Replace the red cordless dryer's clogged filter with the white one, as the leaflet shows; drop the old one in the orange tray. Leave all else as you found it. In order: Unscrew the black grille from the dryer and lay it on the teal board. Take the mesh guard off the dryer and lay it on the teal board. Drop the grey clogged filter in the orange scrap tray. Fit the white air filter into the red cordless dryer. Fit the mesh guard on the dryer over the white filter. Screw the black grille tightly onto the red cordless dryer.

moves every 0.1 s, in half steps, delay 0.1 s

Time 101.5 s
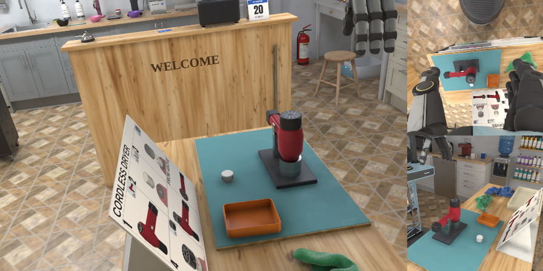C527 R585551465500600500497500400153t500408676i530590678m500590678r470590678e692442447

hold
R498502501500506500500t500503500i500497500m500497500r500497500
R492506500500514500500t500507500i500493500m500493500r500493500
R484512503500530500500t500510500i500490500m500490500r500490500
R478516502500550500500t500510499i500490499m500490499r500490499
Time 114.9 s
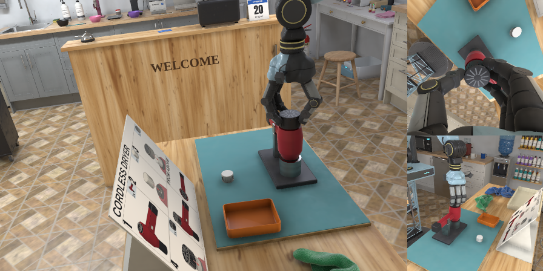C527 R546602469500600501412500547051t500467675i530524676m500541678r470528677e636462457

R502498506500406500500
R502500506500404500500
R501500504499404498500
R499498504499406498500
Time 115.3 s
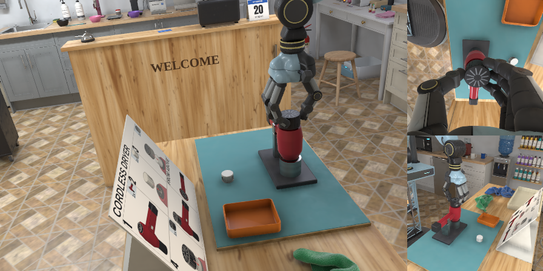C527 R546601470499600501402500479051t500467675i530524676m500541679r470528677e638462464

R499498504499406498500
R499500504500404500500
R499500502500404500500
R499498502499404498500e505510544
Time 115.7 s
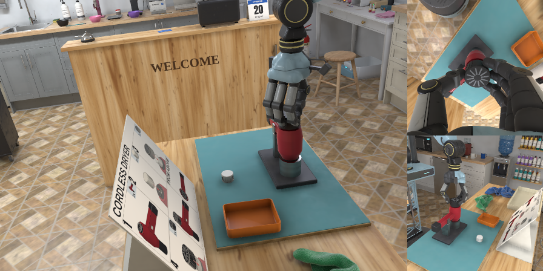C527 R546601471500600500439500421051t500467675i530524676m500541679r470528677e639463472

R499498502499406498500
R499500502500406500500
R498500501500404500500
R498498501502404499500
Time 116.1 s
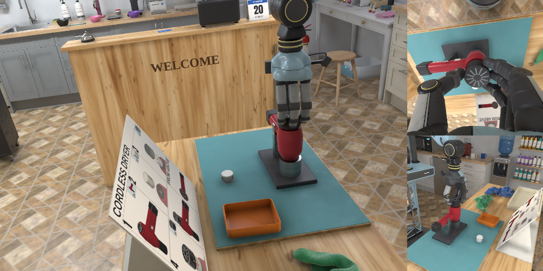C527 R546601472500600499504499400051t500467675i530524676m500541679r470528677e639465481

R496498501500406500500
R496498499501404502500
R498498499501402502500
R498498499500400500500
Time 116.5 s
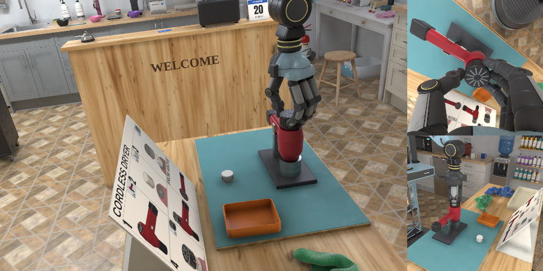C527 R545601472500600500568499426051t500467675i530524676m500541679r470528677e640469490

R498498499500400500500
R498498499501406502500
R499498498501418502500e504522543
R499496498501436502500e504528549
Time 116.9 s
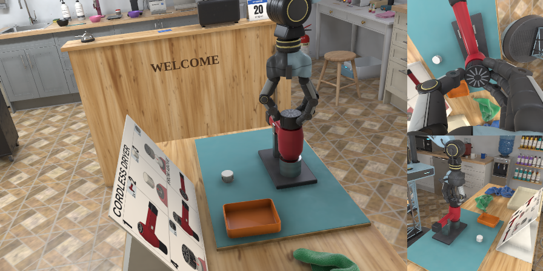C527 R545601471501600500599499489051t500467675i530525676m500541679r470528677e640473499

R500496500500460500500e504526543
R500494500500478500500
hold
hold
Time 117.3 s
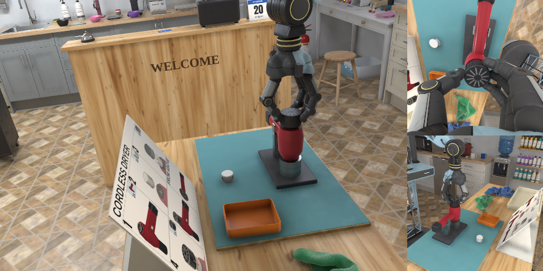C527 R545600471500600500597500523051t500467675i530525676m500541679r470528677e641478507

hold
hold
R502482499e508508519
R500460500e515508529
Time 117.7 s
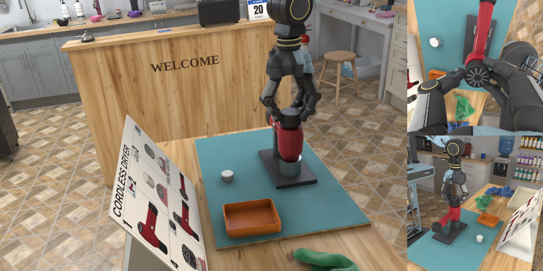C527 R545600471500600500597500524051t500467675i530525676m500541679r470528677e641478507

R501444502e520504525
R503442495500502500500e519504522
R509462474500512500500e512496505
R517490453500524500500
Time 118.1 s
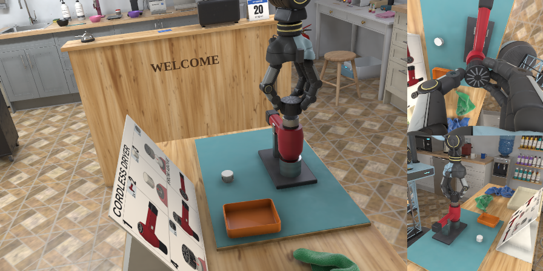C527 R545590471500600500597500523051t500467675i530524676m500541679r470528677e645479512

R527524423500540500500
R534552404499550498500
R536576404499556498500
R533590415500556500500
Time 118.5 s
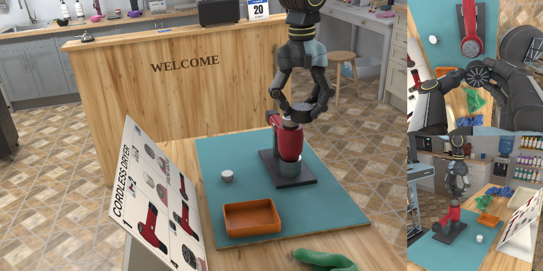C527 R550593456500600500600500497051t500467675i530524676m500541679r470528677e643474504

R529604429500556500500
R523614443500554500500
R514624463498540501500
R508624479498524501500t500515496m500482497r500494499e432550482
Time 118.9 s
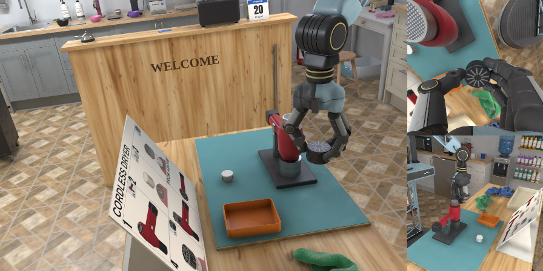C527 R556615441501600501591500457051t500467675i530524676m500541679r470528677e632476492

R505612494t500505499i500499500m500494499r500498500e440554493
R502592499501504502500t500499500i500501500m500501500r500501500e451548496
R500560500e468532497
R502534499i500501500r500501500e482516497
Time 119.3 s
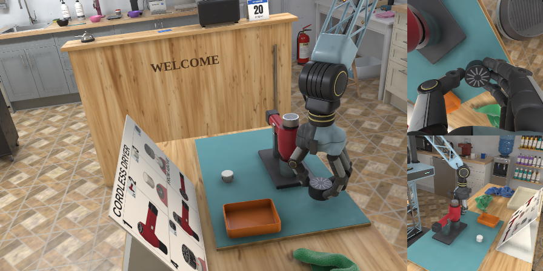C527 R557639438501600500585500447053t500466676i530524676m500542679r470529677e619486489

R501514502t500499500i500502500m500501500r500501500e493506498
Rt500497500i500504500m500503500r500503500e498502499
Rt500492500i500512501m500507500r500509501
Rt500489500i500520501m500508500r500515501
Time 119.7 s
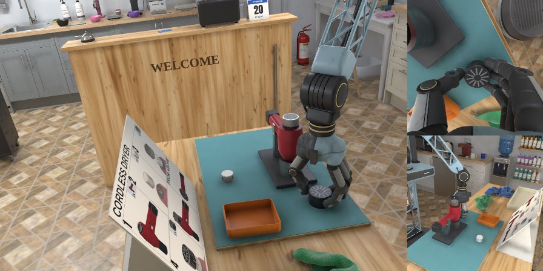C527 R557643438500600500585500447057t500464676i530527676m500544679r470531677e616489489

Rt500488500i500518501m500509499r500515500
Rr500509500
Rm500502499
R500498500m500499500
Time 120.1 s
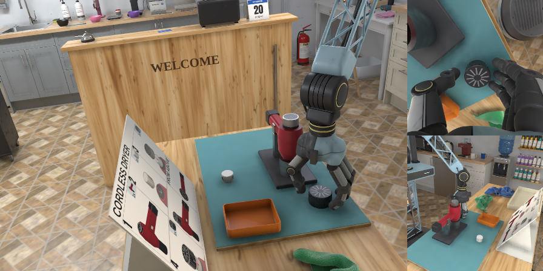C527 R557643438500600500585500447076t500454676i530545678m500553678r470545678e616488489

R500496500m500498500
R500488500m500497500
R500472500m500497500
R500450500t500504500i500497500m500497500r500497500
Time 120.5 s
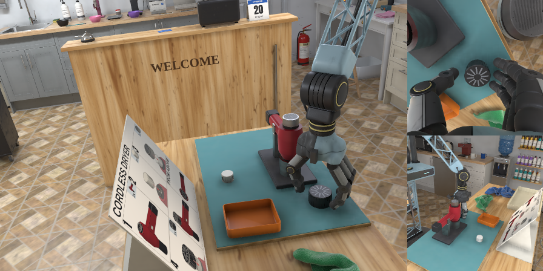C527 R557642438500600500585500447079t500451676i530547678m500552678r470547678e617488489

R498430501499502498500t500505500i500495500m500494500r500495500
R485410506499508498500t500505500m500492500
R465392516499518498500t500505500i500495500m500495500r500495500
R450386529498526499500m500495500
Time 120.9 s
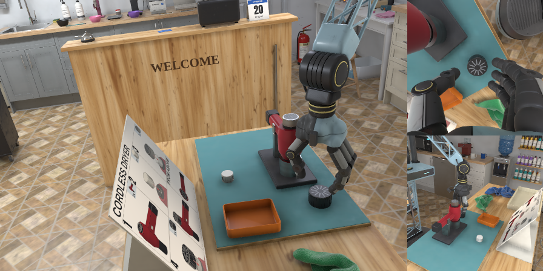C527 R556628439500600500584500445069t500454676i530544678m500546678r470543678e624481489

R441390540497530497500m500495500
R441398561497532497500t500506499i500498500m500497500r500497500
R450406579497534497500t500501500i500499500m500499500r500499500
R471418594497534497500t500502500m500499500
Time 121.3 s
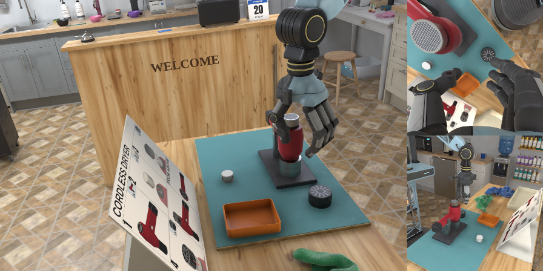C527 R545605447502600498571498429060t500458676i530540678m500541678r470540678e632475491

R498434605498532499500t500499500e546482528
R515460594499528498500e546484528
R522484569499522498500m500499500e535488519
R515500537499514498500
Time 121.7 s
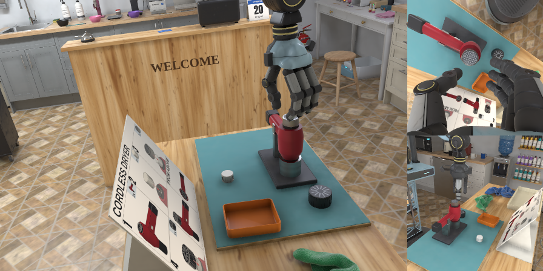C527 R543591467502600496553495415058t500459676i530540678m500541678r470539678e641471497

R506504515
R503502503
hold
hold
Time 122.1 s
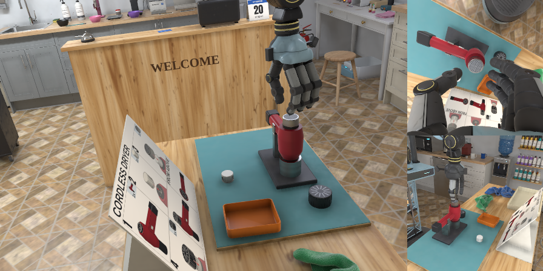C527 R545591472503600495548495412058t500459676i530540678m500540678r470539678e644470498

R502516501
R504532501
R504542501
R502540501t500501500i500499500m500498500r500499500
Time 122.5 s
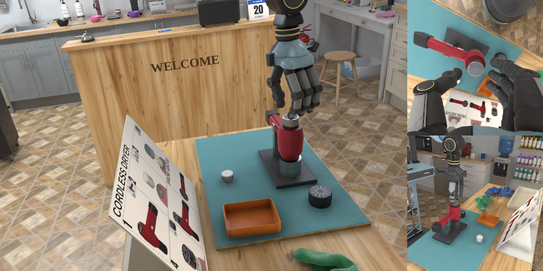C527 R546596472503600495548495412058t500459676i530540678m500540678r470539678e643471498

R502530499t500505500i500495500m500495500r500495500
R502518499t500508500i500492500m500492500r500492500
R500510500t500511500i500490500m500490500r500489500
Rt500501500i500500501m500499500r500500501
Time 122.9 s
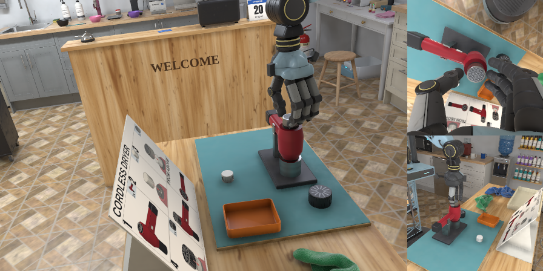C527 R546602472503600495548495412047t500464676i530534678m500534678r470534678e640473499

R500502500t500503500i500499500m500498500r500499500
Rt500505498i500498499m500497499r500499499
Rt500511497i500493498m500493498r500493498
hold
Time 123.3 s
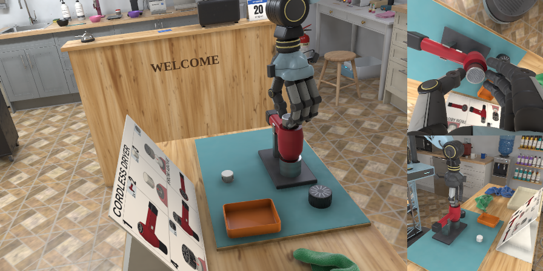C527 R546602472503600495548495412041t500468675i530531677m500532678r470531678e640474499

R500496500m500493499
R500480500t500507499i500498500m500491498r500498500
R500462500m500490498
R500448500i500499500m500489498r500499500
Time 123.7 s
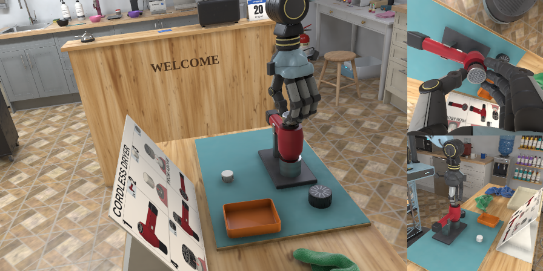C527 R546599472503600496548495412039t500471675i530526676m500533678r470526677e641473499

R494444495500496500500i500498500r500498500
R473464479500480500500t500507498
R449492461500460500500t500508498m500489498
R425528443500438500500
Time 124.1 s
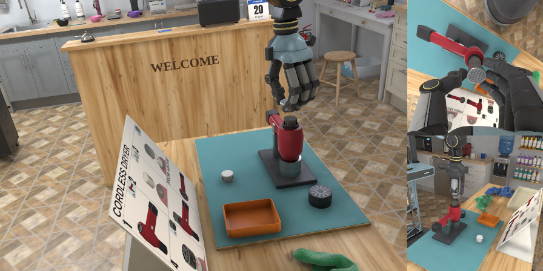C527 R543590469503600496556495417039t500471675i530525676m500533678r470524677e643471497

R414554434500424500500
R416578435500418500500
R425596443500416500500i500499500m500487497r500499500
R440610453501416502500e412606505
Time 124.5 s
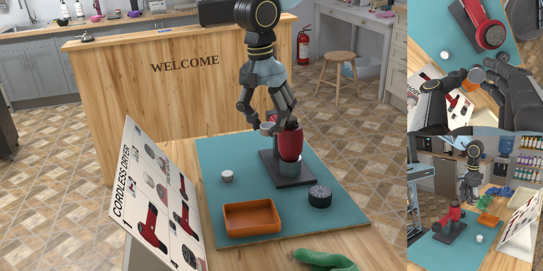C527 R526603456506600498591494459039t500472675i530524676m500533679r470524677e623487498

R454620464499418502500
R467628474499422502500
R478628481499432502500
R491610490501454502500
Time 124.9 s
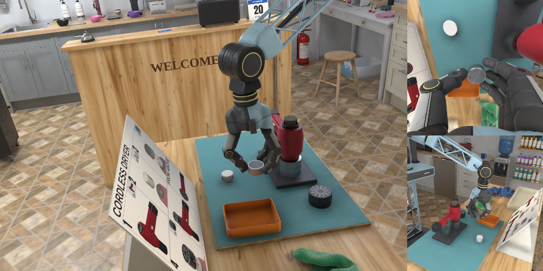C527 R517628449506600501599493516038t500472675i530523676m500533679r470523677e607509499

R497586497501476504500t500506499m500490498
R500554500t500502500m500497500
R502532499t500499500m500501500
Ri500501500r500501500
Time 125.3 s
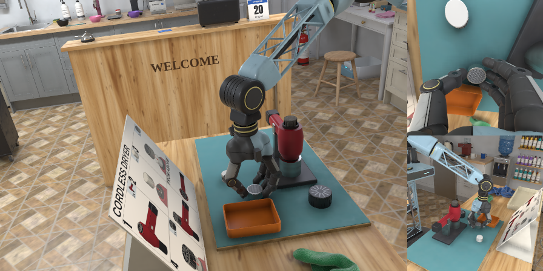C527 R516644448505600502595495531040t500471675i530523676m500534679r470523677e600520498

R502504501500500500500i500502500m500501500r500502500
Rt500499500e500508508
R500500500t500497500i500504500m500503500r500504500
Rt500492500i500509501m500506499r500510501
